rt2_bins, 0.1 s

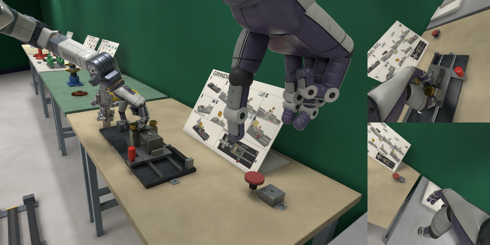R 500 -328 366, 0 0 -100, 98 17 0, 71, tips 15 4 124, 23 90 126, 6 90 125, -10 41 66, -22 39 59. L 437 271 119, -1 -1 -100, -91 41 1, 30, tips 15 -24 124, 24 -69 125, 6 -69 125, -10 -40 66, -22 -39 59. Base. Camera 328 -535 466, 32 87 -38, 94 -33 4

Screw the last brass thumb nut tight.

0 128 128 128 128 128 128 66 128 128 128 128 128 128 128 128 128 128 128 128 128 128 128 128 128 128 128 128 167 175 128 128 128 128 128 128 128 128 128 128 128 128 128 128 128 128 128 128
